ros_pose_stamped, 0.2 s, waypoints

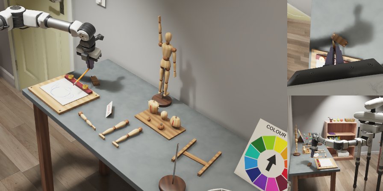R 638 -440 104, 31 5 -95, -15 -98 -10, 6. Base. Camera -964 -1093 1056, 82 19 -54, 27 -96 6
pose: {position: {x: 0.6381, y: -0.4397, z: 0.1044}, orientation: {x: -0.984, y: 0.082, z: -0.153, w: 0.039}}
gripper: {position: 0.0060}
base: {forward: 0.0000, left: 0.0000, turn_left: 0.000}

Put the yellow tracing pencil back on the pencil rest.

pose: {position: {x: 0.6691, y: -0.4582, z: 0.0927}, orientation: {x: -0.989, y: -0.086, z: -0.120, w: 0.027}}
gripper: {position: 0.0000}
